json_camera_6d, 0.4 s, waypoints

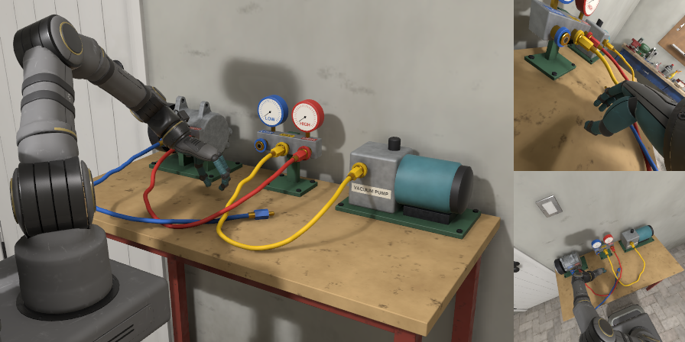R -88 25 1295, 24 87 43, 81 6 -58, 30, tips 13 18 104, 18 61 105, 3 61 105. Base. Camera 513, -2 -94 -35
{"arm": {"position": [-0.088, 0.025, 1.295], "rotation": [0.530, -0.493, 0.690, 0.812, 0.060, -0.581], "gripper": 0.030, "thumb": [0.013, 0.018, 0.104], "index": [0.018, 0.061, 0.105], "middle": [0.003, 0.061, 0.105]}, "base": [0.000, 0.000, 0.000]}

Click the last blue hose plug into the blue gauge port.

{"arm": {"position": [-0.104, 0.021, 1.273], "rotation": [0.639, -0.455, 0.620, 0.736, 0.129, -0.664], "gripper": 0.022, "thumb": [0.014, 0.026, 0.102], "index": [0.018, 0.055, 0.104], "middle": [0.003, 0.058, 0.104]}, "base": [0.000, 0.000, 0.000]}
